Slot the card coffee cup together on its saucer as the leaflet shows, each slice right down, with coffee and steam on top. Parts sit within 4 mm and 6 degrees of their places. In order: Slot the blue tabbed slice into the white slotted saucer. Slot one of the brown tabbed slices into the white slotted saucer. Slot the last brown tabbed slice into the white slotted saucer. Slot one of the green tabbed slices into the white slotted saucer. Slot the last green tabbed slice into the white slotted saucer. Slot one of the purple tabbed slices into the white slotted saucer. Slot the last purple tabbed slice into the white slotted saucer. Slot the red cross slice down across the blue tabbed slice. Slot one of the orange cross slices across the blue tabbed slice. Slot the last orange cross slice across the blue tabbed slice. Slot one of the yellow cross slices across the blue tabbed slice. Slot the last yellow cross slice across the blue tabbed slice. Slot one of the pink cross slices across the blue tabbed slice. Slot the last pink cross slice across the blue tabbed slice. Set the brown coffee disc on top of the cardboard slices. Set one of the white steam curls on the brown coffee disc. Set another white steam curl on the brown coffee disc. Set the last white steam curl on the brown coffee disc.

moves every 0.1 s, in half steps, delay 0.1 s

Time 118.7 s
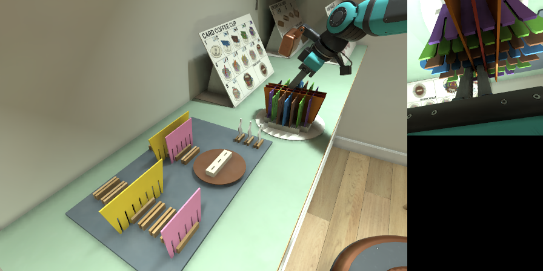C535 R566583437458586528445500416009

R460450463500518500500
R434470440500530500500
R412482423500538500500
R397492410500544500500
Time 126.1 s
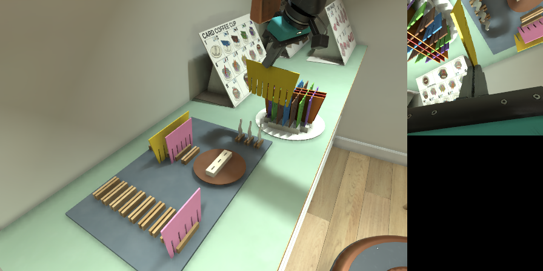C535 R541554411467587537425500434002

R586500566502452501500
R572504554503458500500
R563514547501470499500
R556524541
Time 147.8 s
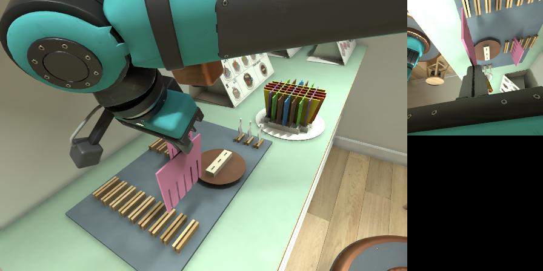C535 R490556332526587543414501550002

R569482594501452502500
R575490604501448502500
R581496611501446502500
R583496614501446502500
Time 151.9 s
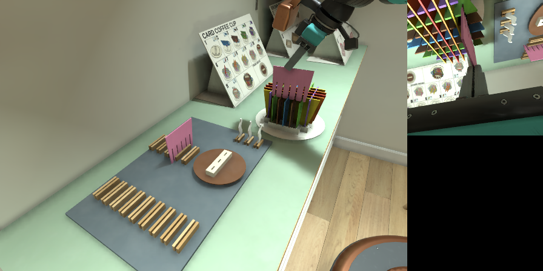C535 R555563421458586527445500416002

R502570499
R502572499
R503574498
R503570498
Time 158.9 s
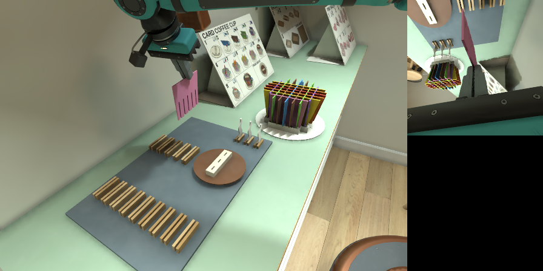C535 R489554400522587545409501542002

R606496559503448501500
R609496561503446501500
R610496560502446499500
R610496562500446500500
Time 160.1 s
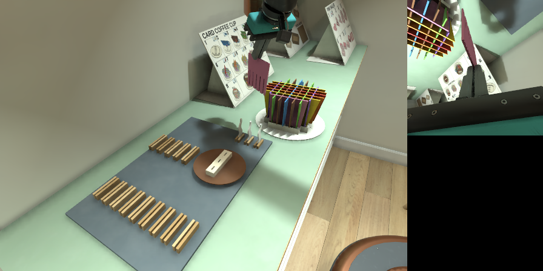C535 R537554428480587545408500460002

R612496555502448501500
R609496554500448500500
R600496550500446500500
R588498544501448498500
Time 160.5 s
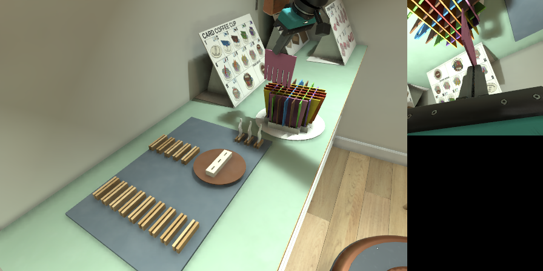C535 R554554436468587538423499436002

R575500536503450500500
R568504532503458500500
R563514528500470500500
R558524528
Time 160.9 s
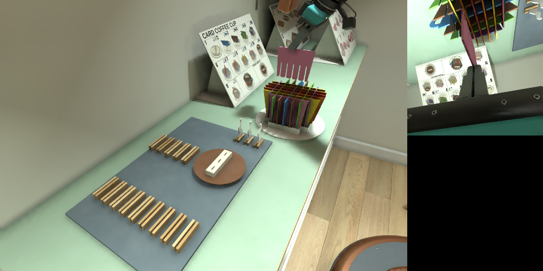C535 R565554442459586530441500419002

R542522519
hold
R512504503
hold
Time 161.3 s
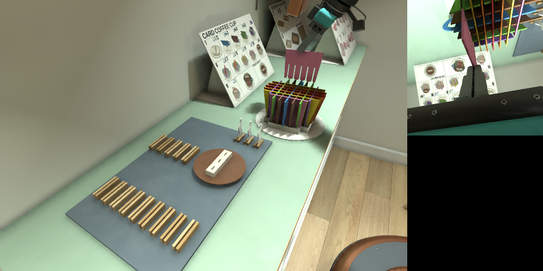C535 R572558446458587527445500416002

hold
hold
R500506497
R500514497
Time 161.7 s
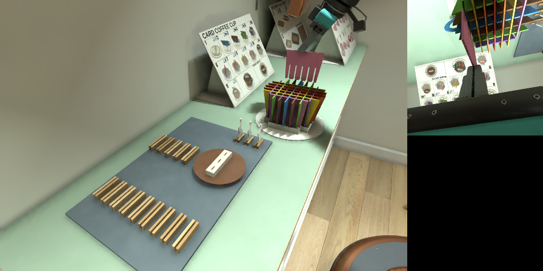C535 R572558446458587527445500416002

R500528497
R500540497
R502552496
R502562496
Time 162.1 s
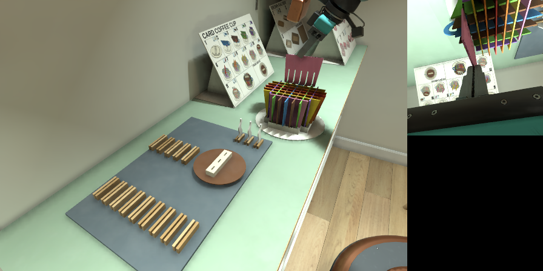C535 R572563446458587527445500416002

R502570496
R500572497
R500572497
R500570497
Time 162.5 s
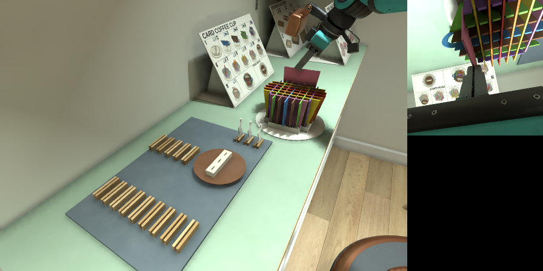C535 R572575446458587527445500416002

R502560496
R503550498
R503530498
hold
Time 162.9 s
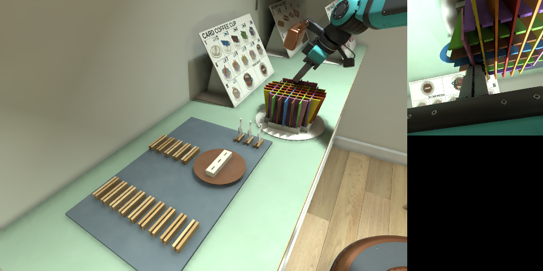C535 R572583446458587527445500416002

hold
hold
hold
R500500497500500500514
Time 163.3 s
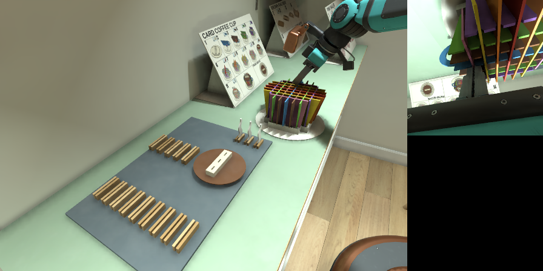C535 R572584446458587527445500416002

R500500497500500500508
hold
hold
R500484497
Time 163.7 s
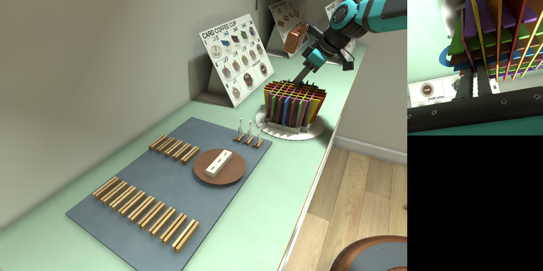C535 R572584446458587527445500416009

R498460497
R490444487500504500500
R477444475496512498500
R464458457493522498500
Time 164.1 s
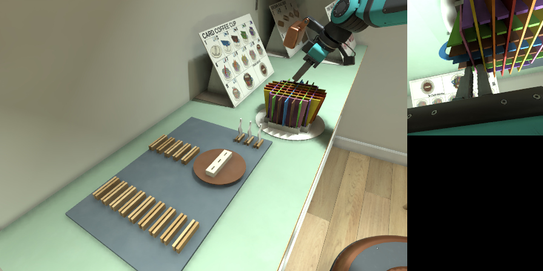C535 R571578444459587528444500417009

R450474445487534497500
R441488435485542497500
R433496429483548497500
R427498423482550496533
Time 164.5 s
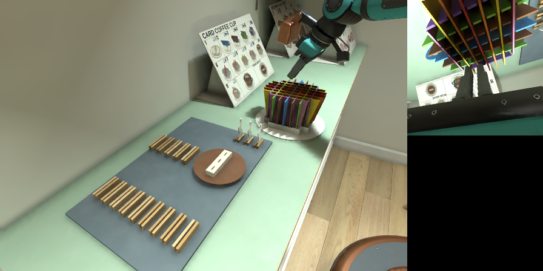C535 R562576436466590528429495430009

R426498420481550497500
R426496418482550497500
R425498416482550498500
R425498417481550497500
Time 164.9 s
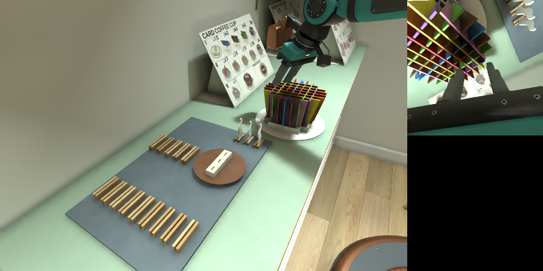C535 R551576424475593528413491452042

R425500416481550498500
R425500417482550497500
R424498417482550496500
R424498417481550495500
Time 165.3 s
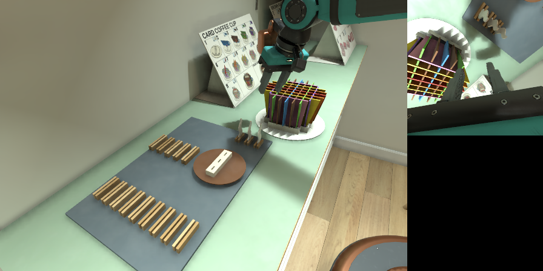C535 R539576411484596525403489477042

R424500417480550496500
R423500415480548498500
R424498414480548497500
R423500415480548496500
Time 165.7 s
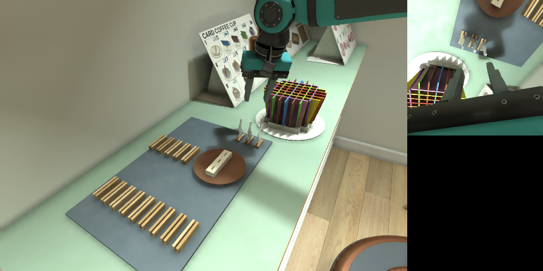C535 R527576399491598518401490504042

R424498415480550497500
R424500416481550497500
R424498416481550498500
R428500420481550497500
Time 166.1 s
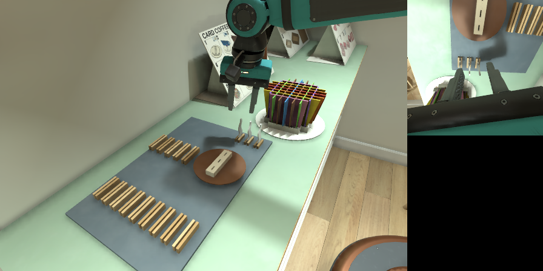C535 R516576386497599510405494531042

R438504430480550496500
R447518440481544497500
R451540446486530498500
R460566458493518500500
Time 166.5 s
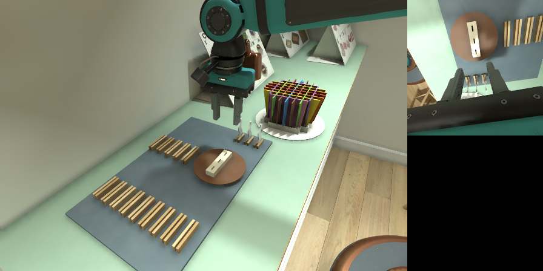C535 R506578376500600502415499553042

R475592471
R488602486
R498600494
R502576499498500501500
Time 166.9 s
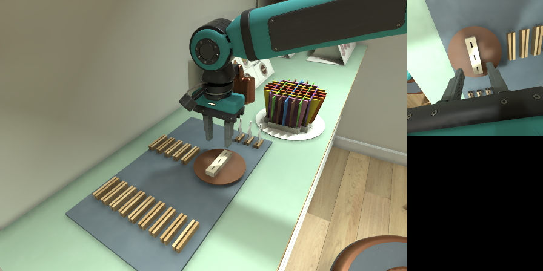C535 R503593373500600501417500556042

R502546499
hold
hold
R502500499
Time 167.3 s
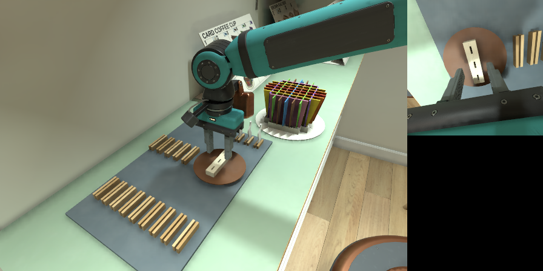C535 R503599373500600500417500556042

hold
hold
R502516499
R502532499
R502546499
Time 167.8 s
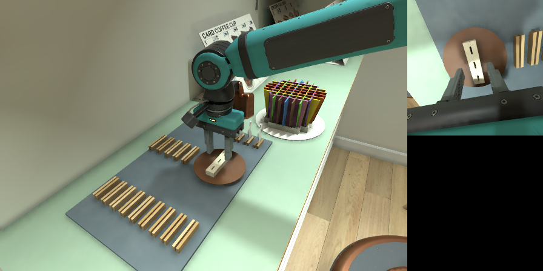C535 R503601373500600500417500556042

R502546499
R502532499
R503518498
hold
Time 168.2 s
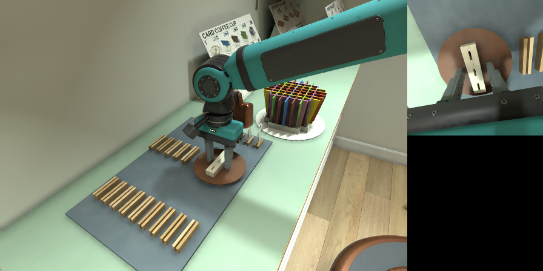C535 R503607373500600500417500556042

R502500499500500500460
R502498499500500500460
R500498500500500500461
hold
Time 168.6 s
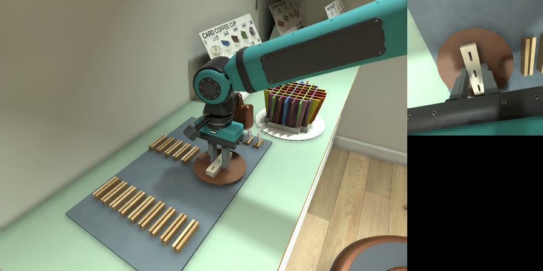C535 R503607373500600500417500556023

R502494499
R502472499
R502442499
R502404499
R503374501
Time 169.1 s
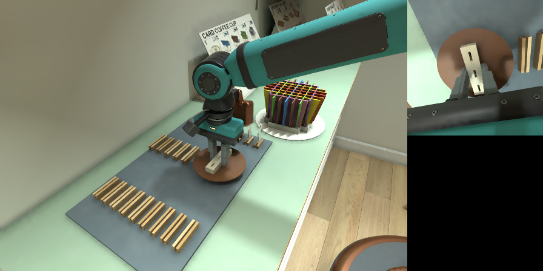C535 R503601373500600500417500556023

R504356502
R514354510
R538374532
R565402557
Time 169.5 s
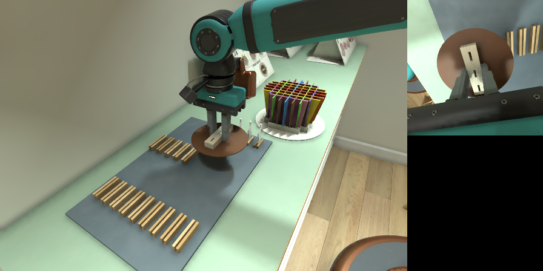C535 R504580374500600500417500556023

R591438581
R604468594
R612486598
R614494602502498499500
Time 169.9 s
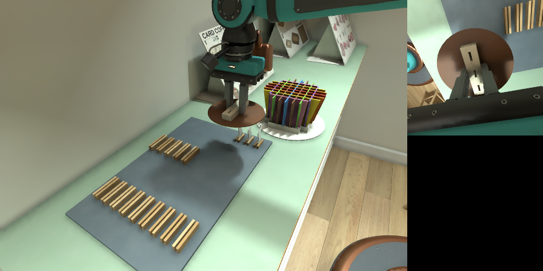C535 R518573387500600499417500556023

R615498603
R617498602
R616498603
R616500603
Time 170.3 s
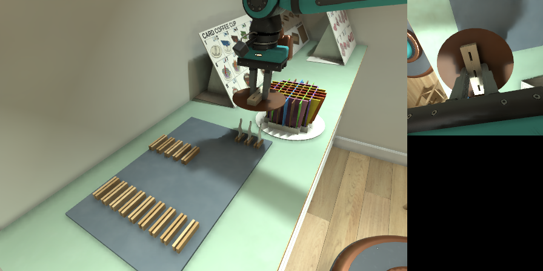C535 R536572403500600499417500555023

R616500603
R615500602
R614502600
R609506596
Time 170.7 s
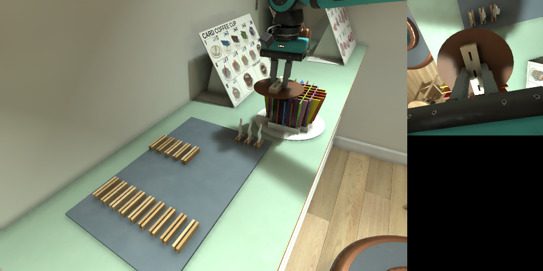C535 R553572418500600499417500555023

R596516583
R575526566
R549524542
hold
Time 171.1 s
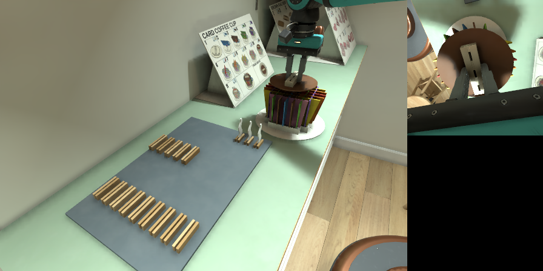C535 R565576430500600499417500555023

R512506507502498499500
hold
hold
hold
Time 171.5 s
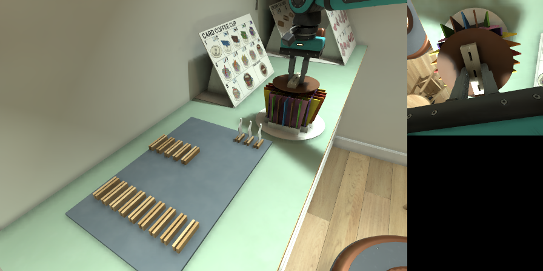C535 R567577431500600500416500555023

R501502497
R501508497
R501514497
R501518497
R501522497
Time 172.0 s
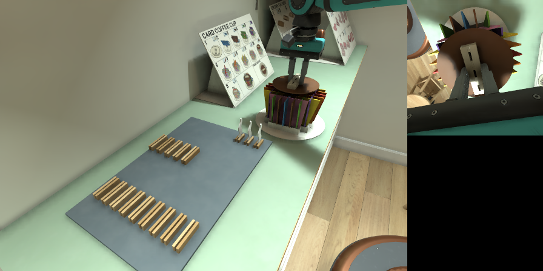C535 R567578431500600500416500554023

R501524497
R501520497
hold
hold
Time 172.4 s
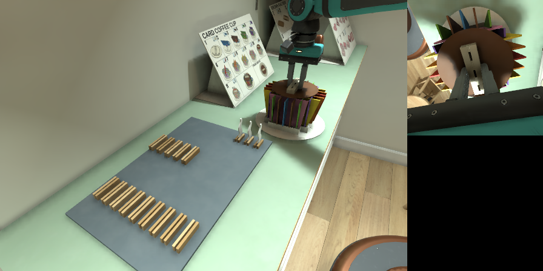C535 R566582431500600500416500554023

hold
R501500497500500500515
R501500497500500500511
hold
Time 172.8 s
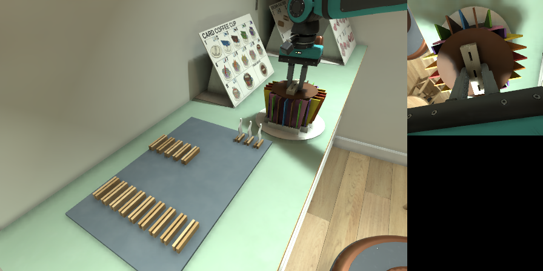C535 R566582431500600500416500554038

hold
R502492496
R502472496
R498450494
